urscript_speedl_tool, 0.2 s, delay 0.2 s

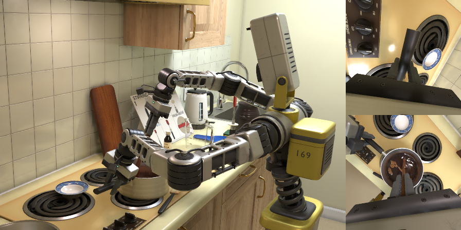R -71 432 1431, -32 95 -5, -45 -11 89, 9. L -187 581 1247, -37 91 19, -78 -42 47, 23. Base. Camera 673, 1 25 97, 100 -4 0

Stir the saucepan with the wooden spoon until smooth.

speedl(in_tool([-0.146, -0.050, -0.061, 0.09, -0.27, 0.04]), a=5) # right
rq_move(255) # right
speedl(in_tool([0.000, 0.000, 0.000, 0.00, 0.00, 0.00]), a=5) # left
rq_move(215) # left
set_base([0.000, 0.000, 0.00])
